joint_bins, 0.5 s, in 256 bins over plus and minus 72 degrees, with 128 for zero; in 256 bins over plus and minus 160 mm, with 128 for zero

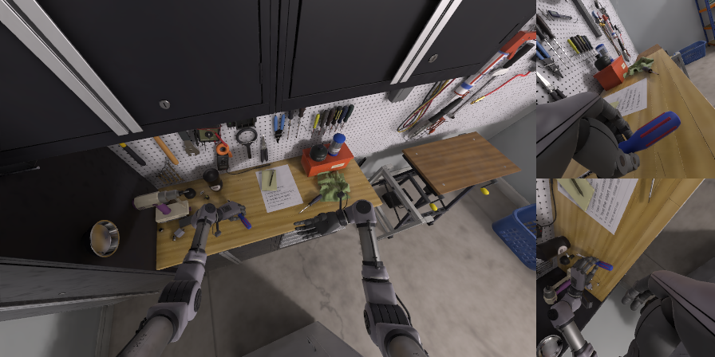R joints 11 15 88 82 -103 89, 424 -131 1137, -23 95 23, 3 24 -97, 71, tips 5 4 123, 24 90 125, 5 91 125, -15 91 122, -36 87 110. L joints 19 3 56 57 -57 -76, 525 144 919, 8 -26 -96, -60 76 -26, 17, tips 16 -30 124, 22 -63 125, 5 -62 125, -11 -55 121, -30 -57 109. Torso joints 728. Base. Head 0 60. Camera 227 0 1825, 50 0 -87, 0 -100 0

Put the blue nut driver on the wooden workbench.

128 128 128 128 128 128 189 128 128 128 128 128 128 128 128 128 128 128 128 128 128 128 140 127 102 130 133 119 7 127 128 128 128 128 128 128 128 128 128 128 128 128 128 128 128 128 128 128 128 128
